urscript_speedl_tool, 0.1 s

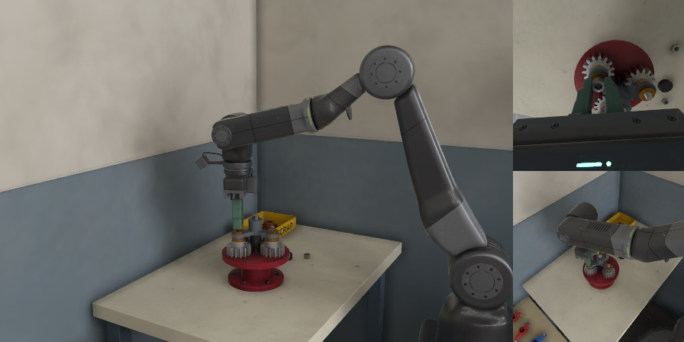R -46 389 1218, 0 100 0, 15 0 99, 16. Base. Camera 1347, 0 21 98, 100 1 0

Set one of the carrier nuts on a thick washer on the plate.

speedl(in_tool([0.000, 0.000, 0.000, 0.00, 0.00, 0.00]), a=5)
rq_move(183)
set_base([0.000, 0.000, 0.00])
